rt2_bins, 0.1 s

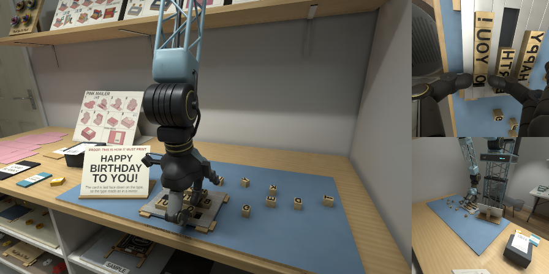R 438 -17 34, 17 -2 -99, 97 -15 17, 26, tips 0 -26 157, 30 115 164, 0 23 160, -30 116 164. Camera 16 -167 374, 92 22 -31, 23 -97 -3

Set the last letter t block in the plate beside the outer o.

0 128 128 132 128 128 128 212 128 128 128 128 129 127 128 128 128 128 129 127
